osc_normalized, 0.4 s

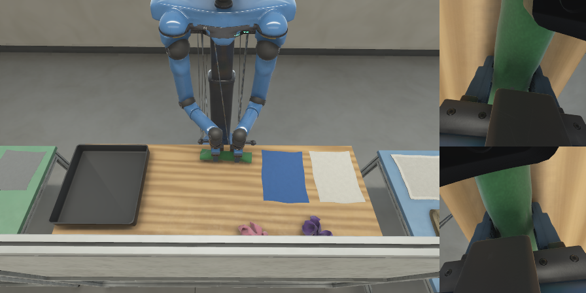R 356 -34 21, 0 0 -100, 100 0 0, 52. L 361 94 21, -1 0 -100, -100 1 1, 51. Base. Camera 1092 -19 1278, -54 1 -84, 0 100 1

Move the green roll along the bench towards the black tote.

[0.041, -0.001, 0.030, 0.000, 0.000, 0.000, -0.05, 0.042, -0.001, 0.031, 0.001, -0.005, 0.002, -0.04, 0.000, 0.000, 0.000]
